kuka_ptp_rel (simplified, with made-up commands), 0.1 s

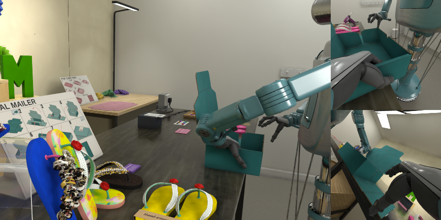R joints -39 64 -20 117 32 32 -1, 269 -225 968, 54 49 -68, 50 46 73, 96, tips 15 -13 123, 21 104 125, 4 106 125. L joints 67 37 -97 66 126 -79 -64, 348 205 934, -60 11 -80, 7 99 8, 6, tips 19 -36 124, 21 -56 125, 4 -58 124. Torso joints 439. Base. Camera 294 1310 1337, 32 -93 -19, -94 -33 4

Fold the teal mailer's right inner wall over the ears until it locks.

L: GRIP(0.0)
